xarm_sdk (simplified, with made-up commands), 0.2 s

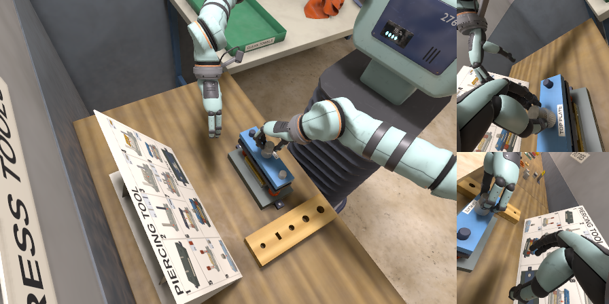R 490 -207 187, 0 0 -100, 59 81 0, 65, tips 13 0 104, 20 78 105, 5 79 105. L 412 -74 161, 0 2 -100, -42 91 2, 18, tips 14 -24 104, 20 -54 105, 5 -55 105. Base. Camera 784 114 741, -40 -35 -85, -75 66 9
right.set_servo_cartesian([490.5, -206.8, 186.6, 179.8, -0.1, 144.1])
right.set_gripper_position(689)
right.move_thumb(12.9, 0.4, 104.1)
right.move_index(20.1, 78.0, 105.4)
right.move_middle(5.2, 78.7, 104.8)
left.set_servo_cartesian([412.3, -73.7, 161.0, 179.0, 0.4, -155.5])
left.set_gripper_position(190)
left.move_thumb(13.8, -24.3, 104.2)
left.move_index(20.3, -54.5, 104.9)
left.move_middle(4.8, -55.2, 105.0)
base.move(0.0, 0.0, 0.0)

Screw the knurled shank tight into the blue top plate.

right.set_servo_cartesian([490.4, -207.1, 186.6, 179.8, -0.1, 144.1])
right.set_gripper_position(683)
right.move_index(20.2, 78.6, 105.4)
right.move_middle(5.2, 79.2, 104.8)
left.set_servo_cartesian([414.4, -74.0, 161.5, 179.4, -0.3, -179.5])
left.set_gripper_position(35)
left.move_thumb(13.8, -41.9, 99.2)
left.move_index(18.9, -46.1, 102.3)
left.move_middle(4.7, -46.6, 102.1)
base.move(0.1, -0.1, 0.0)
